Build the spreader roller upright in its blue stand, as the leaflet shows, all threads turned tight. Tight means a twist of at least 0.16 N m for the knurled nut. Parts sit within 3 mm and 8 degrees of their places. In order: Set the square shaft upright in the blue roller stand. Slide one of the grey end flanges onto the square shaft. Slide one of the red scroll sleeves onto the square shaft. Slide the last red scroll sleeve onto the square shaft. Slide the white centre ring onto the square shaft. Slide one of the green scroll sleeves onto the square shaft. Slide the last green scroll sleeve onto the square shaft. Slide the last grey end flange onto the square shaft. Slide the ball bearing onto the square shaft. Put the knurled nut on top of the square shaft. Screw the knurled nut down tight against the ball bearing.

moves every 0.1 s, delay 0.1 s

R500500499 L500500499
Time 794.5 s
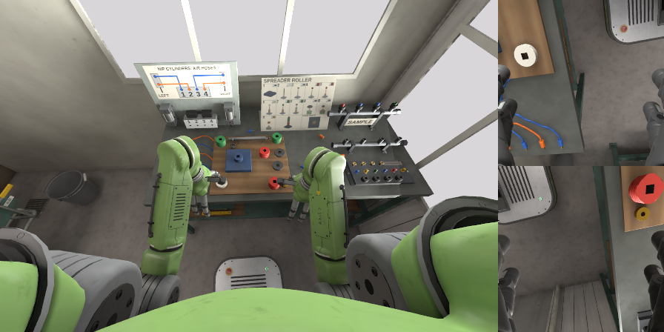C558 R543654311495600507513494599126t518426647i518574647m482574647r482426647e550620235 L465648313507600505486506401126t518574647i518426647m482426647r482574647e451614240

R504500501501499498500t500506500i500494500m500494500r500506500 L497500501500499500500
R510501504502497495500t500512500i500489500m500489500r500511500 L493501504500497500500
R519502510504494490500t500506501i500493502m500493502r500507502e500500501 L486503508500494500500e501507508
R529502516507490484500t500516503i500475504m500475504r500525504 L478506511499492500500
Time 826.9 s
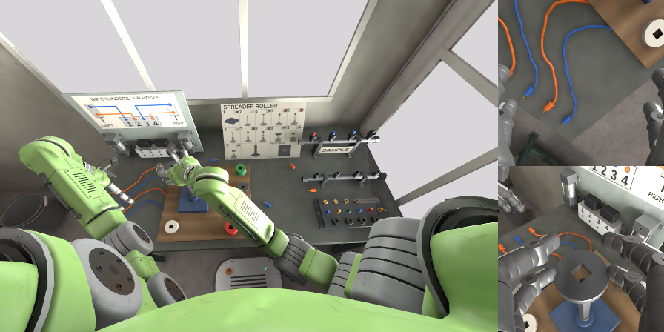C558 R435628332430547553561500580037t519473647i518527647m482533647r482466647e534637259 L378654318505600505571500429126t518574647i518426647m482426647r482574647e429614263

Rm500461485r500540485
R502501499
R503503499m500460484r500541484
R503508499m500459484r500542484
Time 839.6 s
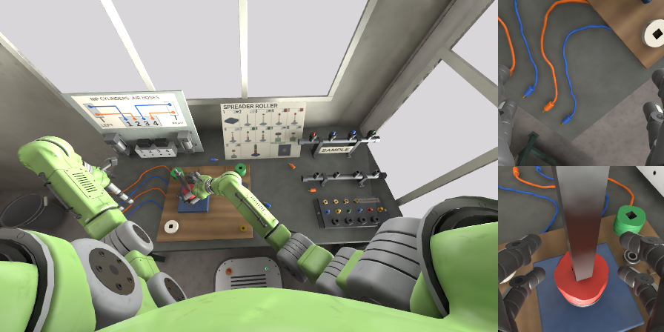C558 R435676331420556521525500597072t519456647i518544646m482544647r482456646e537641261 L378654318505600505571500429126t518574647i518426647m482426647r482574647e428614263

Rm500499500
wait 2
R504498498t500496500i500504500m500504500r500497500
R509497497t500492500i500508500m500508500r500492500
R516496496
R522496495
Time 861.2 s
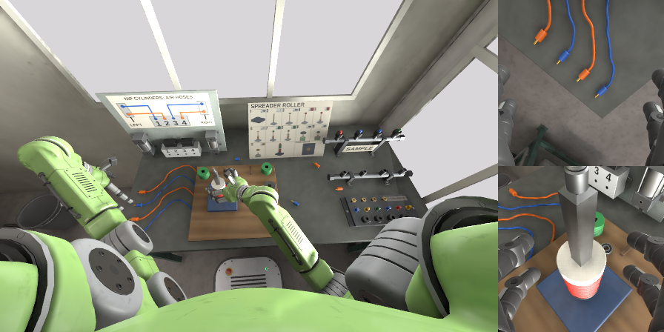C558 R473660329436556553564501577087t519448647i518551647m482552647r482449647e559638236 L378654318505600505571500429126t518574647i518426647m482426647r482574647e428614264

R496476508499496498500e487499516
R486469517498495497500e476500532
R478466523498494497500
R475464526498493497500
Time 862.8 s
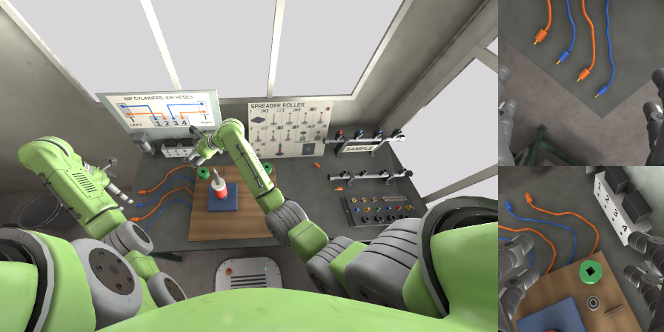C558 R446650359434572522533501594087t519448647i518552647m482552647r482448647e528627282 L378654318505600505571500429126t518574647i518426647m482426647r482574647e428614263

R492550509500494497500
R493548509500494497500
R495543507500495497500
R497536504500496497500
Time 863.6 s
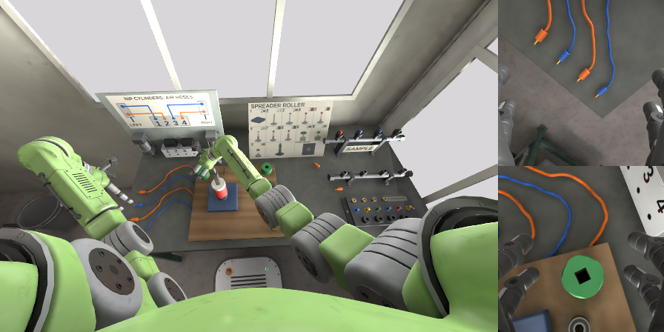C558 R440684364437577511519501598087t519448647i518552647m482552647r482448647e521624292 L378654318505600505571500429126t518574647i518426647m482426647r482574647e429614263

hold
hold
R502505499t500505500i500498500m500497500r500503500
R502511499t500511500i500492500m500491500r500508500
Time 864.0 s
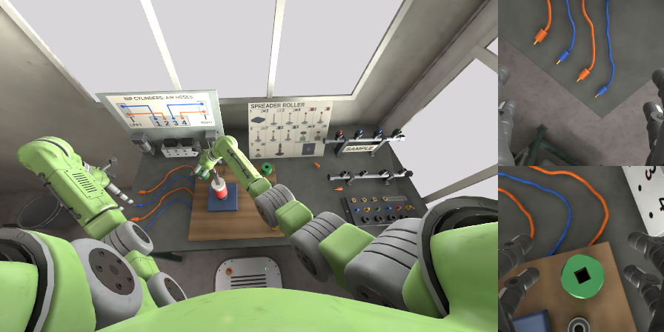C558 R440685364437577512519500598087t519448647i518552647m482552647r482448647e521623293 L378654318505600505571500429126t518574647i518426647m482426647r482574647e428614263

R502515500t500513500i500489500m500488500r500512500
R501516500i500489500m500488500r500512500
R501513499i500488500m500488500r500512500
R501508498t500503500i500488500m500488500r500512500
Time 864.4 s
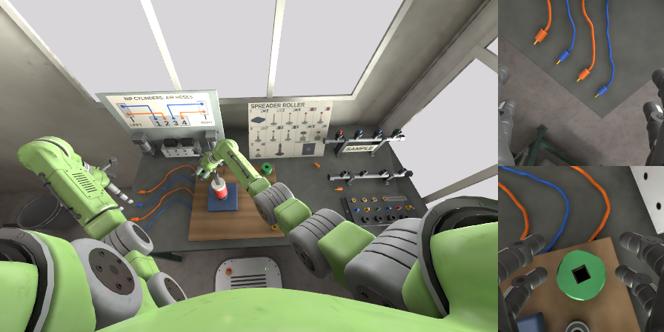C558 R440692364437577511519501598063t519461647i518541647m482540647r482460647e520623294 L378654318505600505571500429126t518574647i518426647m482426647r482574647e428614263

Rt500508500i500490500m500495500r500505500
R502501499t500505500i500495500m500495500r500505500
Rt500505500i500497500m500501500r500499500
R501499499i500496499m500496499r500504499
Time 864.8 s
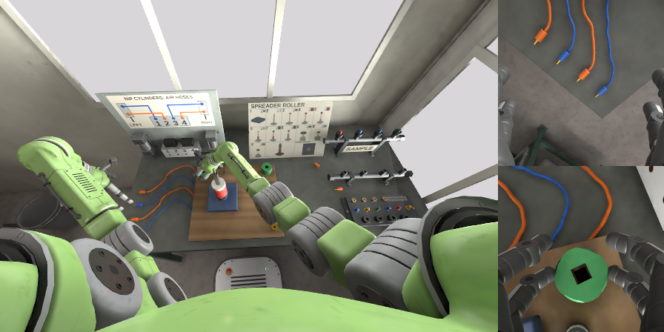C558 R441694364437577512519500598047t519467647i518531647m482534647r482466647e520623295 L378654318505600505571500429126t518574647i518426647m482426647r482574647e429614263

Rt500510498i500485496m500484497r500516497
Rt500518495i500473491m500471492r500529492
R501498499t500521493i500470488m500466488r500535488
R501495499t500494502i500512503m500496500r500504500
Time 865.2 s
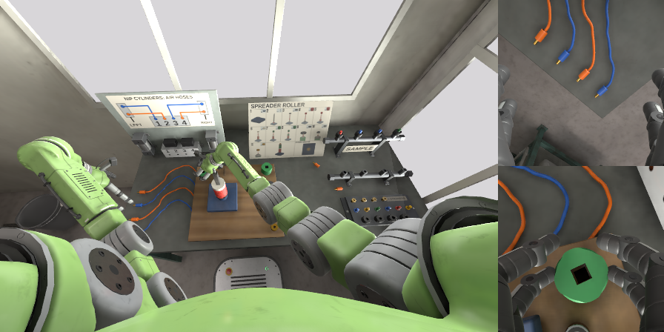C558 R440694364437577512519501598015t519481644i518512642m482532646r482467646e520623294 L378654318505600505571500429126t518574647i518426647m482426647r482574647e429614263

R502489498i500522507r500504500
R503480496m500495500r500505500
R505471495501501500500r500507499
R507461492500502500500m500492499r500508499
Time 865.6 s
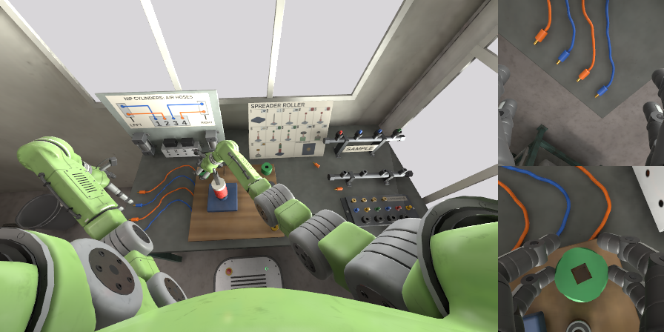C558 R441687363437577512519500598039t519472647i518527646m482533647r482466647e522625291 L378654318505600505571500429126t518574647i518426647m482426647r482574647e429614263

R509455489500502500500r500509499e509507486
R510451488500502500500m500491499r500509499e508506487
R511450487500503500500m500490499r500510499
R511449486499503500500m500489498r500511498
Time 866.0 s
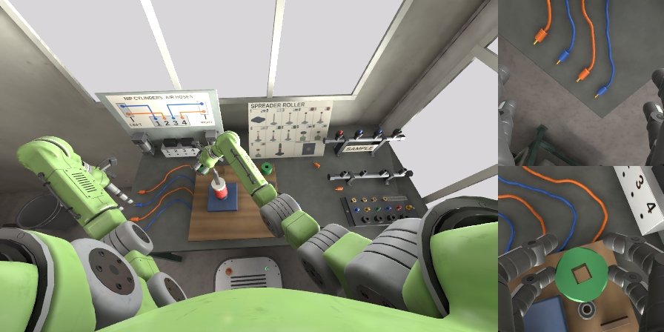C558 R445668359438577515523499597041t519471647i518529646m482533647r482467647e526627284 L378654318505600505571500429126t518574647i518426647m482426647r482574647e428614263

R512451486499503500500m500488498
R513451485m500487498r500512498
R513451484500502500500r500513497
R514451484500503500500m500486497r500514497
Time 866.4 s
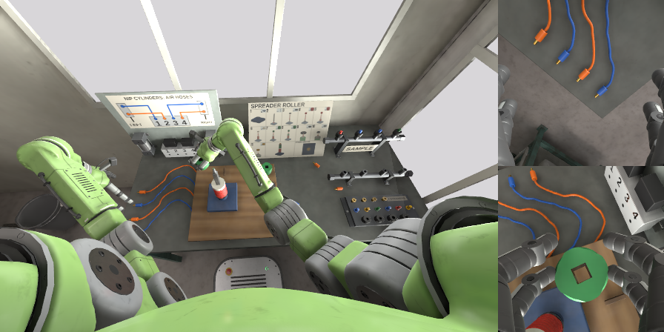C558 R449649354439577517527500596041t519471647i518529646m482533647r482467647e528626282 L378654318505600505571500429126t518574647i518426647m482426647r482574647e428614263

R515452482499503500500
R516454481499503500500m500485497r500515497
R516459481499503500500m500484496r500516496
R518470480500502500500m500483496
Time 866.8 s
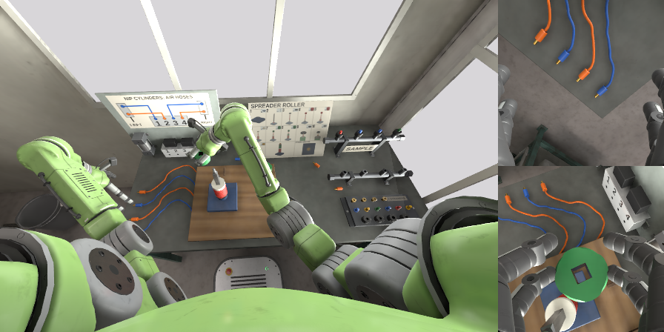C558 R455629347439577520532500595041t519471647i518529646m482533647r482467647e529622279 L378654318505600505571500429126t518574647i518426647m482426647r482574647e428614263

R519481478500502500500r500517496
R519493477499502500500m500482496r500518496e510504485
R518501478499501500500m500482495e511507484
R515503484m500481495r500519495e509506487
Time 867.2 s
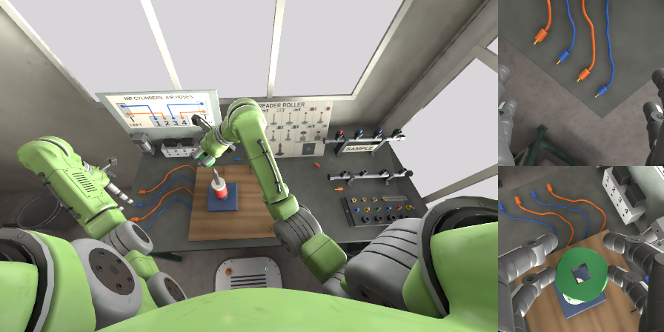C558 R463620338440577523535500594041t519471647i518529646m482533647r482467647e533621273 L378654318505600505571500429126t518574647i518426647m482426647r482574647e428613263

R510503489499501500500m500480495e506503491
Rm500480495r500520495e502501496
R501500498m500479494r500521494
hold
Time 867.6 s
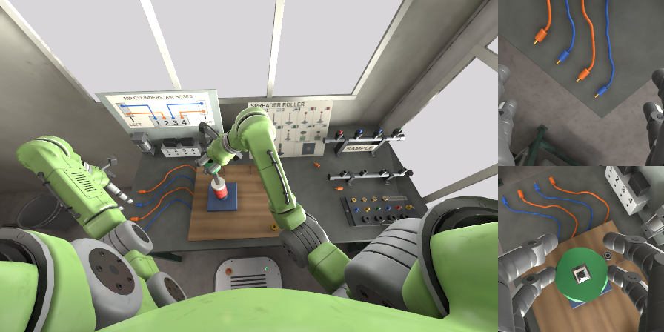C558 R467621333440577523537501593041t519471647i518529646m482532647r482467647e536623269 L378654318505600505571500429126t518574647i518426647m482426647r482574647e428613264

Rm500478494r500522494
R502500498r500523494
R502503498m500477493r500523493
R502507498r500524493
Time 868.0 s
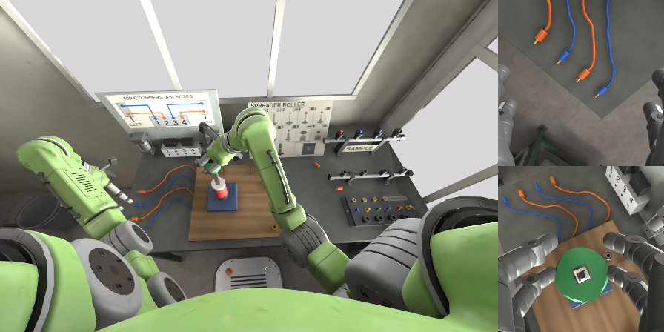C558 R467622333440577523537501593041t519471647i518529646m482532647r482468647e537623269 L378654318505600505571500429126t518574647i518426647m482426647r482574647e428613263

R502512498m500476493
R502517499m500475493r500525493
R502519499
R501522499m500474492r500526492
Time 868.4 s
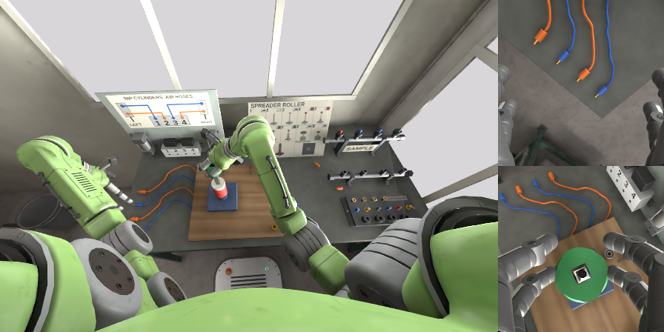C558 R467628333440577523537501593041t519471647i518529646m482532647r482468647e538625267 L378654318505600505571500429126t518574647i518426647m482426647r482574647e428613263

R501531499
R501539499m500473492r500527492
R502540498501500500500
R502537498m500472491r500528491
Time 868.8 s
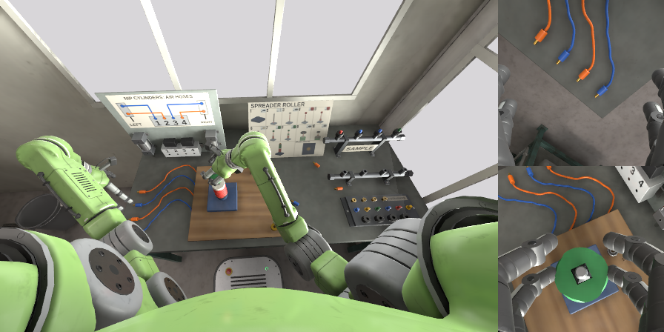C558 R467644333440577523536500593041t519471647i518529646m482532647r482468647e542632261 L378654318505600505571500429126t518574647i518426647m482426647r482574647e428613263

R502526499r500529491
R501513499m500471491
R501504499m500470490r500530490
hold
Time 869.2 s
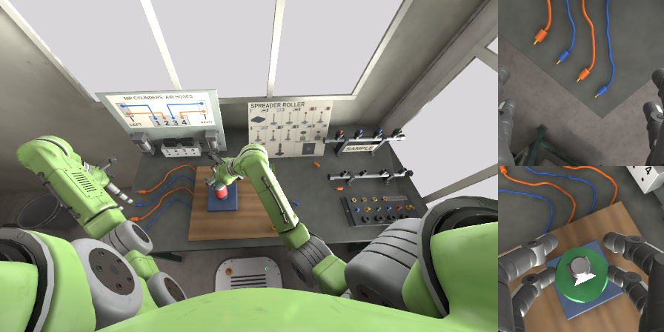C558 R467652333440577523536500593041t519471647i518529646m482532647r482468647e543634258 L378654318505600505571500429126t518574647i518426647m482426647r482574647e428613263

R502500499m500469490r500531490
hold
Rm500468489r500532489
hold
Rt500484500i500512501m500513501r500487501
Rm500514501r500486501
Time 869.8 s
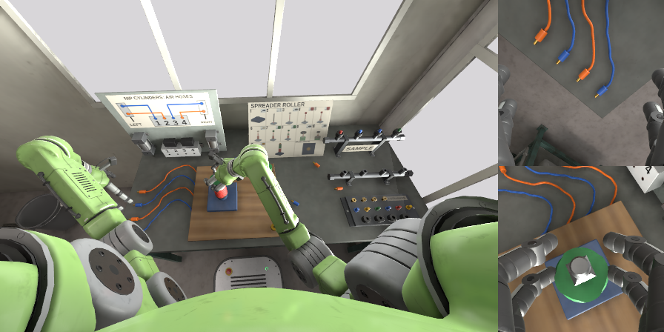C558 R467652333440577523537500593042t519471647i518529646m482532647r482468647e543634258 L378654318505600505571500429126t518574647i518426647m482426647r482574647e428613264

Ri500512500m500514501r500486501
Ri500508499m500512499r500488499
Rm500503499r500497499
Rm500499499r500501499
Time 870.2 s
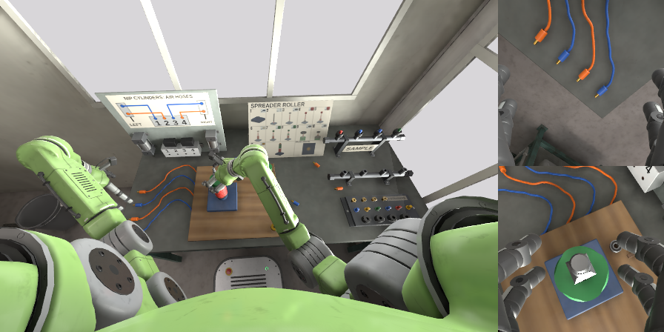C558 R467652333440577523537500593071t519456647i518543647m482548647r482452647e543634258 L378654318505600505571500429126t518574647i518426647m482426647r482574647e428613264

hold
Rm500497500
Rr500502500
R501499499m500499500r500501500
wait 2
R505498497t500494500i500506500m500506500r500494500
R510497495t500492500i500508500m500508500r500492500
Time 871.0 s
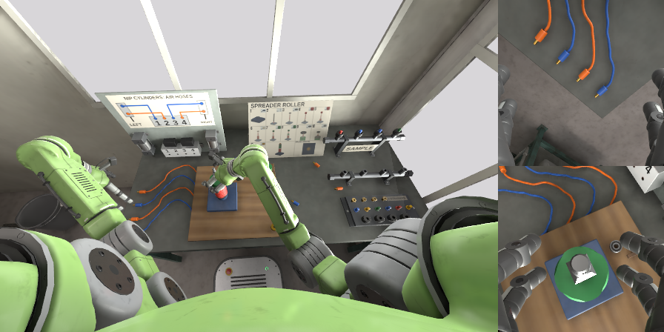C558 R468652333440577523537500593075t519454647i518545646m482545647r482455647e544634258 L378654318505600505571500429126t518574647i518426647m482426647r482574647e428613263

R517496493r500493500
R524497493
R531500497
R536504502500501500500
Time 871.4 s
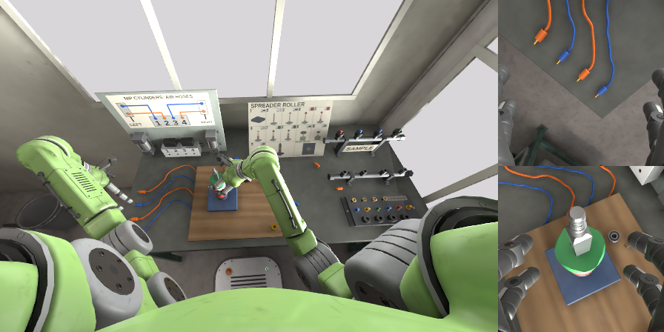C558 R476651331440577523537500593088t519448647i518552647m482552647r482448647e546634254 L378654318505600505571500429126t518574647i518426647m482426647r482574647e428613264

R541511510500503500500
R543517517500503500500
R541521524500503500500
R538522531500504499500
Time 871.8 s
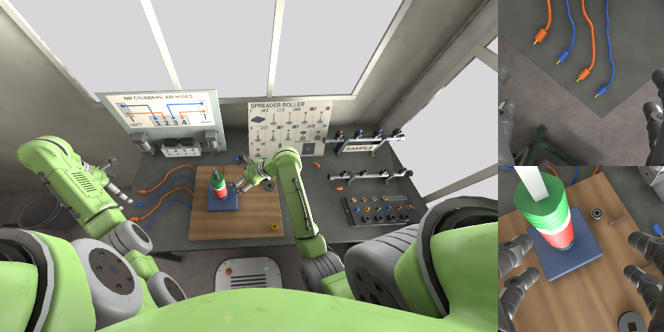C558 R495658338441576526540500592088t519448647i518552646m482552647r482448647e549635251 L378654318505600505571500429126t518574647i518426647m482426647r482574647e428613264

R535522536500504499500
R532521539500504500500
R530521541500504500500
R529522541501504499500
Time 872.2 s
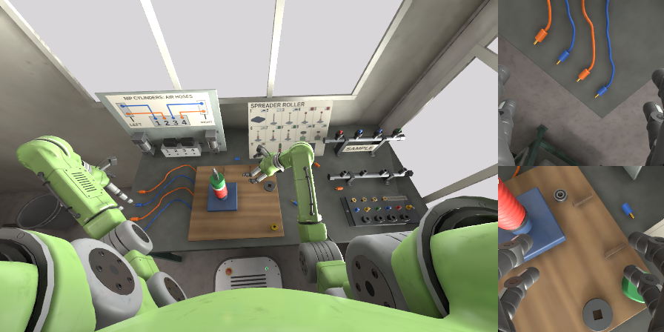C558 R510668355442576528545501589088t519448647i518552646m482552647r482448647e549636262 L378654318505600505571500429126t518574647i518426647m482426647r482574647e428613264

R528522540501504499500
R527522538501504499500
R522523531501503499500
R516522523501503499500
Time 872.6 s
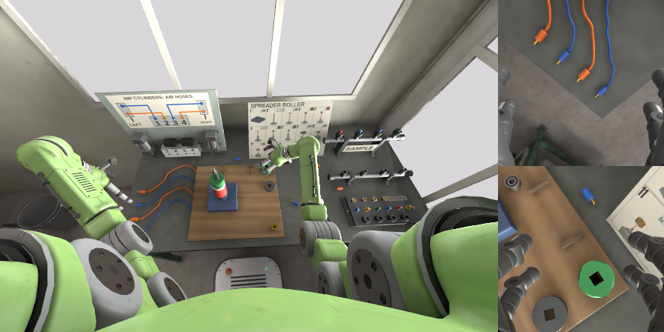C558 R520677370443577531548501587088t519448647i518552646m482552647r482448647e551635272 L378654318505600505571500429126t518574647i518426647m482426647r482574647e428613263

R509518513
R504512504500502500500
R501506500
hold
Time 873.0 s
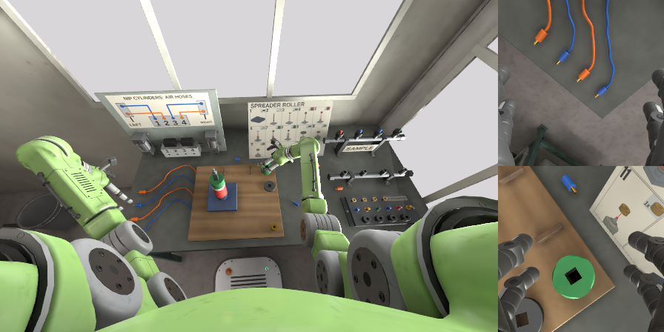C558 R523684375444577532551501586088t519448647i518552646m482552647r482448647e552635277 L378654318505600505571500429126t518574647i518426647m482426647r482574647e428613263

hold
Re499504499
hold
hold
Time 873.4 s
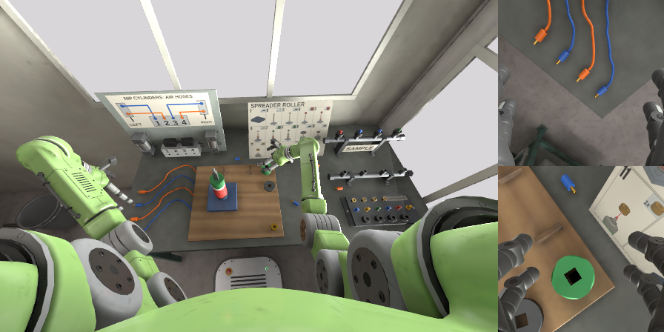C558 R523684375445577532551501586088t519448647i518552646m482552647r482448647e552635277 L378654318505600505571500429126t518574647i518426647m482426647r482574647e428613263

R499505496t500506500i500497500m500498500r500502500
R498511493t500511500i500491500m500492500r500508500
R498516492t500513500i500488500m500489500r500511500
R499517494500500499500i500488500m500489500r500511500
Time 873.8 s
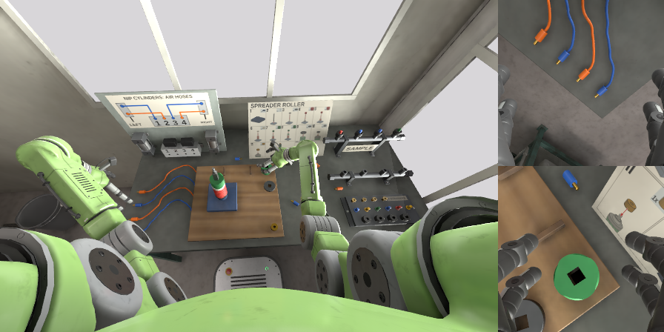C558 R522688373445577532551501586071t519457647i518545646m482546647r482454647e552636276 L378654318505600505571500429126t518574647i518426647m482426647r482574647e428613263

R500513497i500488500m500489500r500512500
R500508499t500502500i500488500m500488500r500512500
R500504499t500506500i500495500m500489500r500511500
Rt500505500i500495500m500495500r500501500
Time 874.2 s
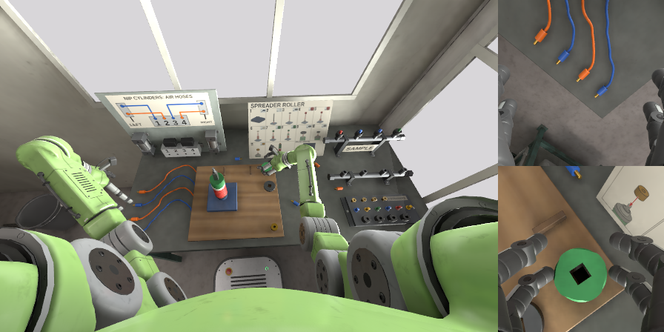C558 R522693372445577532551500586053t519463647i518532647m482534647r482466647e552637275 L378654318505600505571500429126t518574647i518426647m482426647r482574647e428613263

Rt500505500i500497500m500499500
Rt500505500
Rt500504499i500495499m500493498r500507498
Rt500511497i500485496m500482495r500520496
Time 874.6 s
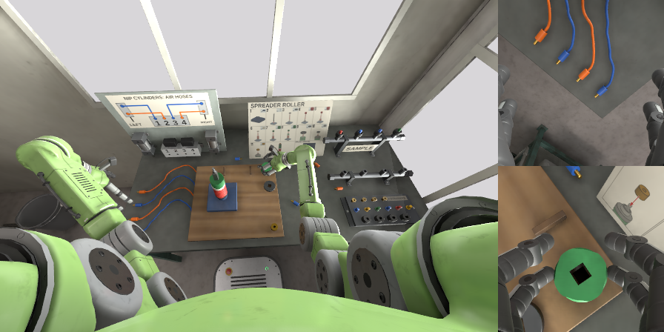C558 R522693372445577532551500586043t519470647i518529646m482533647r482465647e552637275 L378654318505600505571500429126t518574647i518426647m482426647r482574647e428613263

R501499499t500513496i500480494m500476493r500525494
R501496499t500503499i500493498m500487497r500515497
R499491499t500482503i500519504m500505501r500495501
R495484500501501500500t500470503i500537504m500518500r500482500
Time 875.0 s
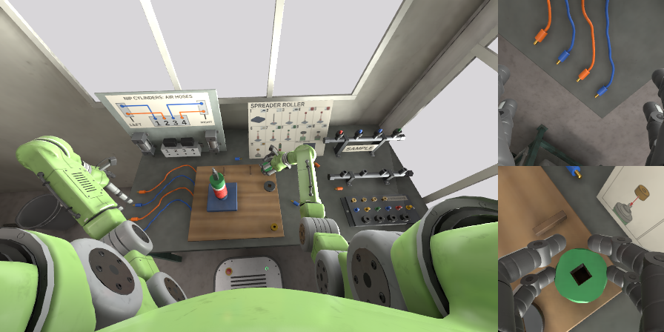C558 R522691372445577532551500586029t519474645i518519644m482533647r482466647e552637275 L378654318505600505571500429126t518574647i518426647m482426647r482574647e428613263

R490478501t500474502i500533503m500521500r500480500
R482473502500502500500r500484499
R475469503500504500500t500495499m500507499r500493499
R473470503500504501500m500501500r500499500
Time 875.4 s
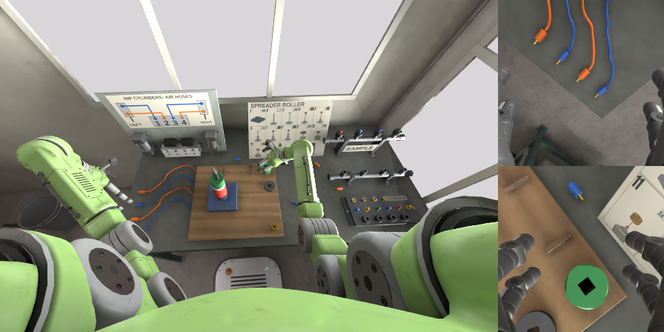C558 R514680374447577535555500584087t519448647i518551647m482553647r482447646e549635274 L378654318505600505571500429126t518574647i518426647m482426647r482574647e428613263

R475475503500504501500
R481481502
R488487501500502500500
R495493500
